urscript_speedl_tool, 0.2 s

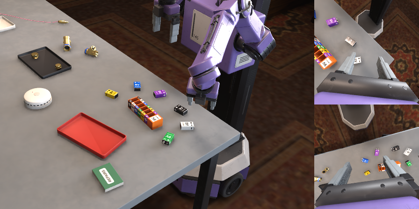R 63 622 1277, 0 100 0, 59 0 -81, 94. L 192 740 1010, 12 88 47, 97 0 -26, 64. Camera 853, 3 60 80, 100 -6 0

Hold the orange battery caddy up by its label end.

speedl(in_tool([0.000, 0.000, 0.000, 0.00, 0.00, 0.00]), a=5) # right
rq_move(0) # right
speedl(in_tool([-0.010, -0.157, -0.028, 0.57, 0.67, -0.73]), a=5) # left
rq_move(81) # left
